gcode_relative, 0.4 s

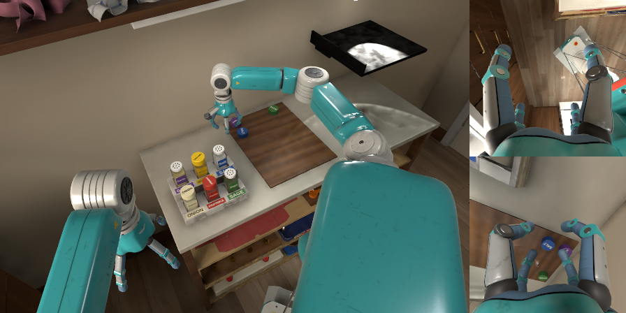R 522 -469 896, 0 -1 -100, 47 -89 1, 57, tips 0 -35 123, 35 0 123, 0 35 123, -35 0 123. L 445 126 1088, 0 0 -100, 0 -100 0, 126, tips 0 73 123, 73 0 123, 0 -73 123, -73 0 123. Base. Camera 153 285 1659, 28 -60 -75, -93 -36 -5

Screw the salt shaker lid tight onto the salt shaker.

T1 G91 G1 X-21.8 Y-72.4 Z-46.8 A0.2 B0.2 C-16.5 S57.6
